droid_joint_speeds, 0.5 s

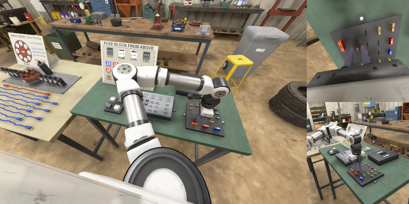R joints -39 100 89 126 82 85 4, 596 -161 45, 0 0 -100, 100 -1 0, 20. Torso joints 635. Base. Camera 244 18 542, 62 15 -77, 23 -97 0

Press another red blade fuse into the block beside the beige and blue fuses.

[0.01, -0.03, 0.06, 0.01, 0.05, -0.03, -0.01, 1.00, 0.000, 0.000, 0.000, 0.000]
